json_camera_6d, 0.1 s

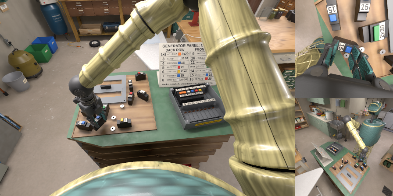R -247 109 679, 0 67 74, 57 -61 55, 41. Base. Head -1 48. Camera 1564, 0 -67 -74
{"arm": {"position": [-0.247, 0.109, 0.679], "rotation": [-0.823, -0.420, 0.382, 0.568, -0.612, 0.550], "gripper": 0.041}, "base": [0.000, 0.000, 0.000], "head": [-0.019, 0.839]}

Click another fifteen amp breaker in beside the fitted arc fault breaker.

{"arm": {"position": [-0.241, 0.075, 0.643], "rotation": [-0.828, -0.415, 0.378, 0.561, -0.615, 0.554], "gripper": 0.031}, "base": [0.000, 0.000, 0.000], "head": [-0.018, 0.838]}
